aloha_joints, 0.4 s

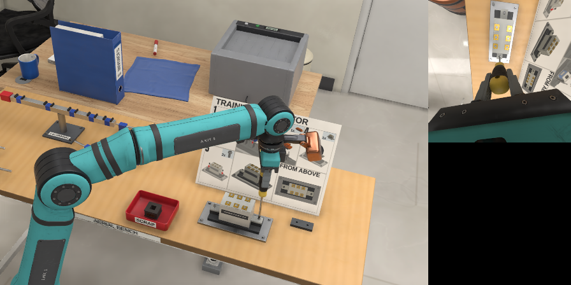R joints 45 11 76 0 92 20, 558 -500 212, 1 0 -100, 91 42 1, 31. Camera -531 -771 1230, 72 29 -63, 41 -91 6
[0.790, 0.188, 1.333, 0.006, 1.613, 0.345, 0.28]

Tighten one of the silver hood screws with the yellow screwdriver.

[0.786, 0.190, 1.331, 0.001, 1.613, 1.432, 0.20]
